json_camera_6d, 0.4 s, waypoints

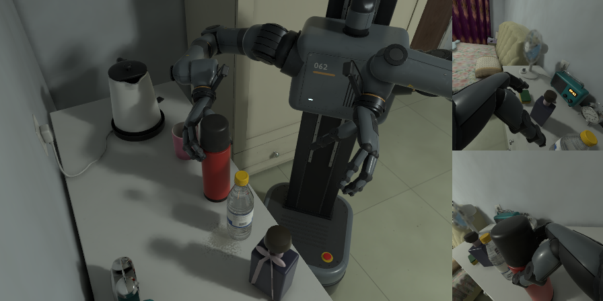R -32 -7 920, 50 86 -5, -78 43 -46, 69, tips 19 3 123, 27 88 125, 6 89 125, -16 83 121. L 214 29 748, -71 65 29, -35 -67 65, 96, tips 17 13 122, 29 -105 124, 6 -107 125, -18 -107 121. Camera 809, 0 -72 -69
{"right": {"position": [-0.032, -0.007, 0.920], "rotation": [0.376, -0.275, -0.885, -0.777, 0.427, -0.462], "gripper": 0.069, "thumb": [0.019, 0.003, 0.123], "index": [0.027, 0.088, 0.125], "middle": [0.006, 0.089, 0.125], "ring": [-0.016, 0.083, 0.121]}, "left": {"position": [0.214, 0.029, 0.748], "rotation": [-0.618, -0.361, -0.699, -0.348, -0.672, 0.654], "gripper": 0.096, "thumb": [0.017, 0.013, 0.122], "index": [0.029, -0.105, 0.124], "middle": [0.006, -0.107, 0.125], "ring": [-0.018, -0.107, 0.121]}}

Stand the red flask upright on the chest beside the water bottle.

{"right": {"position": [-0.032, -0.007, 0.921], "rotation": [0.376, -0.275, -0.885, -0.777, 0.427, -0.462], "gripper": 0.088, "thumb": [0.018, -0.009, 0.123], "index": [0.028, 0.100, 0.125], "middle": [0.006, 0.100, 0.125], "ring": [-0.017, 0.097, 0.121]}, "left": {"position": [0.214, 0.029, 0.748], "rotation": [-0.618, -0.361, -0.699, -0.348, -0.672, 0.654], "gripper": 0.096, "thumb": [0.017, 0.013, 0.122], "index": [0.029, -0.106, 0.124], "middle": [0.006, -0.107, 0.125], "ring": [-0.018, -0.106, 0.121]}}
